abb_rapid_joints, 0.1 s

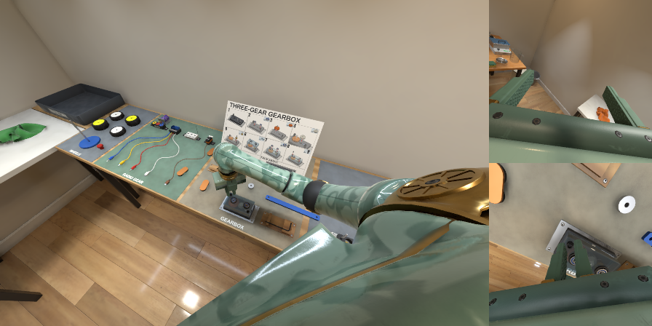R joints 31 21 -37 94 81 -129 -84, 435 -177 65, 0 1 -100, -21 -98 -1, 13. L joints 67 24 43 139 109 121 -59, 222 634 609, 32 95 -7, 91 -28 29, 110. Torso joints 426. Base. Head -31 48. Camera 106 -41 639, 57 -34 -75, -52 -85 0
T_ROB_R: MoveAbsJ [30.7,21.5,-37.3,94.4,80.6,-129.5,-83.7], vmax, fine, tool0;
T_ROB_R: g_MoveTo 13.4;
T_ROB_L: MoveAbsJ [66.7,23.8,42.9,138.9,109.1,120.9,-59.3], vmax, fine, tool0;
T_ROB_L: g_MoveTo 110.0;
Set_torso [426.3];
Set_base [0.0,0.0,0.0];
Set_head [-31.3,48.5];

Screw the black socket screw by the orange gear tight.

T_ROB_R: MoveAbsJ [32.0,23.1,-40.0,94.0,81.4,-126.9,-111.0], vmax, fine, tool0;
Set_base [0.1,0.0,0.0];
Set_head [-31.2,48.4];
